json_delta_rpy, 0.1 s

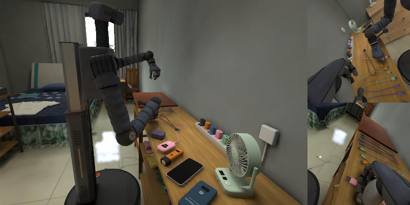R 338 53 -5, -9 5 -99, 20 98 3, 0, tips 17 37 105, 19 53 107, 7 44 70, -10 41 62, -22 39 56. L 401 270 273, 0 0 -100, -29 96 0, 20, tips 17 -23 106, 17 -71 107, 6 -43 74, -10 -40 66, -21 -39 59. Base. Camera 139 -950 442, 21 94 -28, 98 -21 3

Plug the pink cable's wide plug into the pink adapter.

{"right": {"position": {"x": -0.1, "y": -0.1, "z": 5.3}, "index": {"index_x": 0.9, "index_y": -1.1, "index_z": 0.0}}}
